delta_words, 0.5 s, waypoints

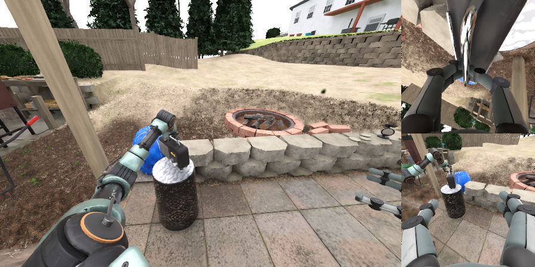R 426 275 231, -55 21 81, 83 0 56, 113, tips 0 -65 146, 12 64 147, -12 65 147. L -187 431 735, -9 81 58, -70 36 -61, 1, tips 0 7 144, 12 -7 146, -12 -16 146. Head 40 28. Camera 1107, 0 47 88, 100 0 0

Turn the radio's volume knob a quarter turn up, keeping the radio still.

R near 1 tipaway 0 open 1t500500500i500500500m500500500 L left 17 down 1 near 39 ccw 15 close 1t500483490i500510495m500513495
